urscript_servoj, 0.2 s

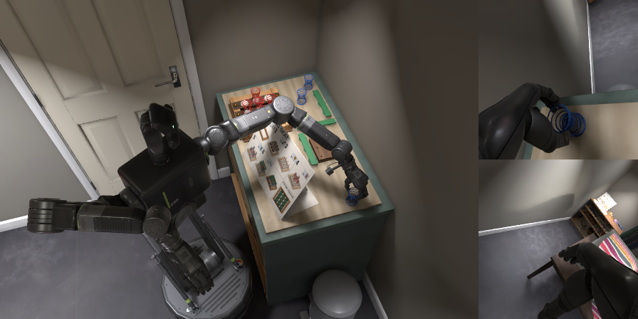R joints -9 146 39 114 -63 58 -124, 399 -174 463, 0 0 -100, 100 0 0, 96, tips 15 -12 123, 21 106 124, 4 106 125, -13 107 122, -28 104 102. L joints 60 82 -79 72 102 -35 -16, 452 602 83, -1 1 -100, -100 0 1, 42, tips 15 -19 124, 23 -76 125, 6 -76 125, -10 -40 64, -21 -39 59. Torso joints 369. Base. Camera 890 -346 1607, -49 38 -79, 69 72 -8
servoj([-0.1649, 2.5439, 0.6732, 1.9879, -1.0953, 1.0122, -2.1726]) # right
rq_move(0) # right
set_thumb([0.015, -0.012, 0.123]) # right
set_index([0.021, 0.106, 0.124]) # right
set_middle([0.004, 0.106, 0.125]) # right
set_ring([-0.013, 0.107, 0.122]) # right
set_little([-0.028, 0.104, 0.102]) # right
servoj([1.0417, 1.4236, -1.3737, 1.2609, 1.7717, -0.6061, -0.2856]) # left
rq_move(144) # left
set_thumb([0.015, -0.019, 0.124]) # left
set_index([0.023, -0.076, 0.125]) # left
set_middle([0.006, -0.076, 0.125]) # left
set_ring([-0.010, -0.040, 0.064]) # left
set_little([-0.021, -0.039, 0.059]) # left
set_torso([0.369])
set_base([0.000, 0.000, 0.0000])

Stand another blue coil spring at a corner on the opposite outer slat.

rq_move(187) # left
set_thumb([0.016, -0.031, 0.122]) # left
set_index([0.023, -0.069, 0.124]) # left
set_middle([0.006, -0.069, 0.124]) # left
set_ring([-0.010, -0.040, 0.062]) # left
set_little([-0.020, -0.039, 0.056]) # left
set_base([0.000, 0.000, 0.0001])
